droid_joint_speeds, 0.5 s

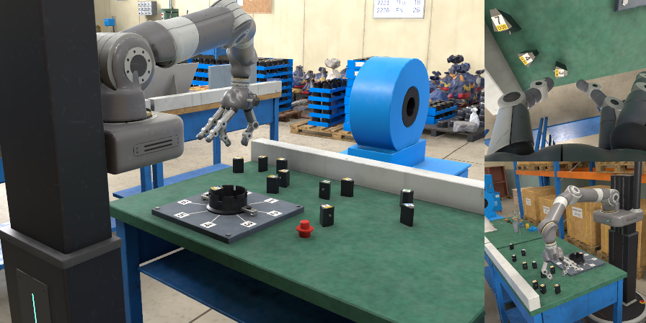R joints -3 75 48 49 -71 89 -152, 727 269 114, -10 2 -100, -95 28 10, 42, tips 0 -34 176, 30 124 157, 0 32 178, -30 122 159. Torso joints 836. Base. Camera -590 -865 512, 74 62 -26, 64 -77 -1

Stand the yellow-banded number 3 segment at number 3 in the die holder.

[-0.04, 0.09, -0.03, -0.07, 0.00, -0.04, 0.00, 0.72, 0.000, 0.000, 0.000, 0.000, 0.000, 0.000, 0.000, 0.000, 0.000, 0.000, 0.000, 0.000, 0.000, 0.000, 0.000, 0.000]
